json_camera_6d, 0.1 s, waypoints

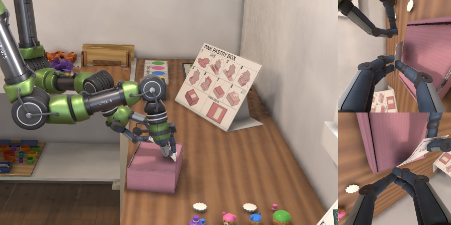R 2 120 1633, 23 60 76, 1 -79 62, 0, tips 0 -4 145, 12 4 146, -12 4 147. L -58 74 1698, 88 47 6, -46 81 37, 0, tips 0 8 145, 12 -7 146, -12 -6 146. Base. Camera 1690, 3 -93 -36
{"right": {"position": [0.002, 0.120, 1.633], "rotation": [-0.973, 0.136, 0.188, 0.009, -0.788, 0.616], "gripper": 0.000, "thumb": [0.000, -0.004, 0.145], "index": [0.012, 0.004, 0.146], "middle": [-0.012, 0.004, 0.147]}, "left": {"position": [-0.058, 0.074, 1.698], "rotation": [-0.127, 0.352, -0.927, -0.459, 0.808, 0.370], "gripper": 0.000, "thumb": [0.000, 0.008, 0.145], "index": [0.012, -0.007, 0.146], "middle": [-0.012, -0.006, 0.146]}, "base": [0.000, 0.000, 0.000]}

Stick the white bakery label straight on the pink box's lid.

{"right": {"position": [0.002, 0.120, 1.636], "rotation": [-0.972, 0.143, 0.188, 0.005, -0.784, 0.621], "gripper": 0.000, "thumb": [0.000, -0.003, 0.145], "index": [0.012, 0.002, 0.146], "middle": [-0.012, 0.003, 0.146]}, "left": {"position": [-0.066, 0.093, 1.707], "rotation": [-0.128, 0.352, -0.927, -0.459, 0.807, 0.370], "gripper": 0.000, "thumb": [0.000, 0.004, 0.144], "index": [0.012, -0.003, 0.145], "middle": [-0.012, -0.002, 0.144]}, "base": [0.000, 0.000, 0.000]}
